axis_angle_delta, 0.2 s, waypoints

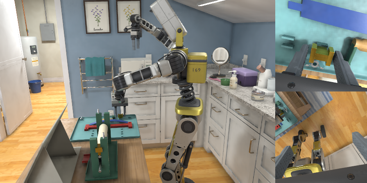R 380 -238 482, 0 0 -100, 0 -100 0, 110. L 434 25 38, 0 0 -100, 94 34 0, 46. Base. Camera -62 1388 635, 25 -93 -28, -97 -25 -2

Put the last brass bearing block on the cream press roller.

left position: 0.0 0.0 0.0; gripper: 2.6
base: 0.0 0.0 0.0
